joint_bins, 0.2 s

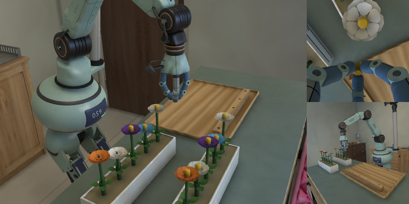R joints 14 22 87 3 63 -136, 504 -127 218, 0 0 -100, -51 86 0, 10, tips 0 -12 146, 11 6 147, -12 7 146. Torso joints 274. Base. Camera 917 -985 699, -44 77 -46, 87 48 -3

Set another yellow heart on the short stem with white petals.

146 130 118 131 138 112 0 128 128 128 128 128 128 128 128 128 128 128 128 128
